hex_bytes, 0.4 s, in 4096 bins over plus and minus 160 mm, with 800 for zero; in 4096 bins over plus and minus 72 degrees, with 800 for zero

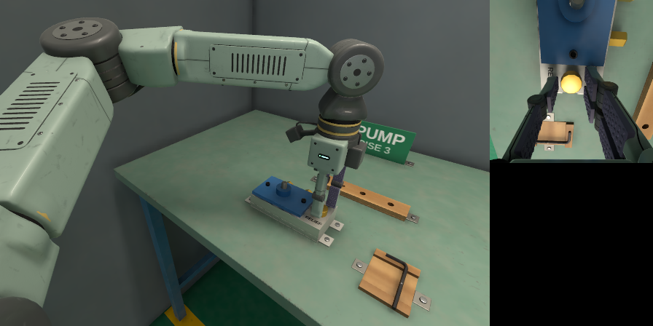R 147 308 359, 0 100 0, 60 0 80, 32. Camera 373, 0 52 85, 100 1 0

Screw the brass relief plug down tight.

800800800800800800DED
